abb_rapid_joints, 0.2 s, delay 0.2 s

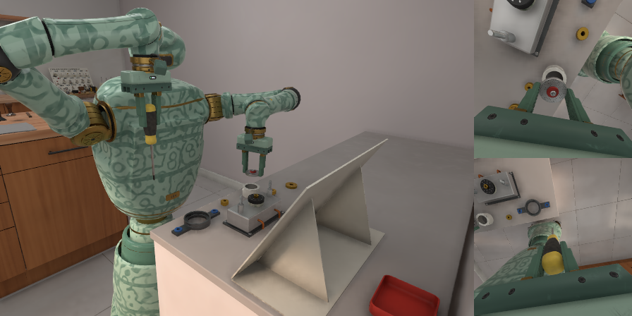R joints 151 45 -90 124 -84 122 -142, 318 -166 296, -1 0 -100, 5 -100 0, 29. L joints 114 48 -94 132 132 -107 40, 390 169 90, 0 0 -100, -98 -22 0, 49. Torso joints 225. Base. Camera 960 -549 447, -63 70 -32, 74 67 2
T_ROB_R: MoveAbsJ [151.1,45.2,-89.9,124.0,-83.9,122.0,-142.2], vmax, fine, tool0;
T_ROB_R: g_MoveTo 28.8;
T_ROB_L: MoveAbsJ [114.0,47.7,-94.0,131.8,132.2,-106.7,40.1], vmax, fine, tool0;
T_ROB_L: g_MoveTo 49.2;
Set_torso [225.1];
Set_base [0.0,0.0,0.0];

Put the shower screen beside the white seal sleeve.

T_ROB_R: MoveAbsJ [151.1,45.2,-90.0,124.0,-83.9,121.9,-142.2], vmax, fine, tool0;
T_ROB_R: g_MoveTo 19.1;
T_ROB_L: MoveAbsJ [110.4,47.8,-93.4,132.3,128.9,-106.6,40.6], vmax, fine, tool0;
T_ROB_L: g_MoveTo 42.5;
Set_base [0.1,-0.2,0.0];
